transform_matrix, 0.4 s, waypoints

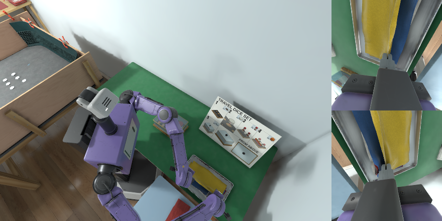R 631 -213 51, 21 29 -93, 53 77 36, 2. L 476 -108 50, 19 30 -94, -53 -77 -35, 2. Base. Camera 403 -335 1146, -10 53 -84, 99 11 -4
right matrix: -0.822 0.529 0.210 0.631 0.569 0.771 0.287 -0.213 -0.011 0.355 -0.935 0.051; gripper: 0.002
left matrix: 0.826 -0.532 0.187 0.476 -0.564 -0.771 0.296 -0.108 -0.013 -0.350 -0.937 0.050; gripper: 0.002
base: 0.000 0.000 0.000

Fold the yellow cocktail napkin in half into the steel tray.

right matrix: -0.826 0.525 0.204 0.622 0.563 0.774 0.290 -0.228 -0.005 0.355 -0.935 0.042; gripper: 0.004
left matrix: 0.826 -0.533 0.185 0.466 -0.564 -0.771 0.298 -0.122 -0.016 -0.350 -0.937 0.041; gripper: 0.004
